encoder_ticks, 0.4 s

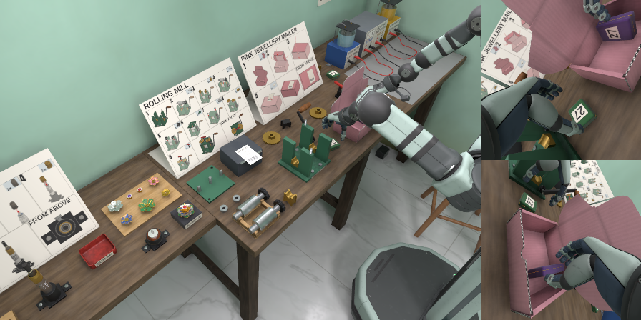R joints 137 5 -6 111 -25 7 -43, 536 -174 89, 10 -4 -99, 78 62 5, 35, tips 13 15 104, 18 63 105, 3 63 105, -10 64 102. L joints 117 12 51 98 39 12 -24, 552 23 75, 0 0 -100, -95 33 0, 72, tips 13 3 104, 18 -82 105, 3 -82 105, -10 -82 102. Torso joints 678. Base. Camera 81 990 996, 50 -48 -72, -71 -70 -2
3610,2105,1978,3307,1766,2122,1554,35,13,15,104,18,63,105,3,63,105,-10,64,102,3379,2190,2630,3167,2489,2190,1774,72,13,3,104,18,-82,105,3,-82,105,-10,-82,102,678,0,0,2048

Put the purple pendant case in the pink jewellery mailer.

3572,2144,1943,3232,1657,2008,1361,36,12,15,104,18,64,105,3,63,105,-10,64,102,3379,2190,2630,3167,2490,2190,1775,72,13,3,104,18,-81,105,3,-82,105,-10,-82,102,678,0,0,2048
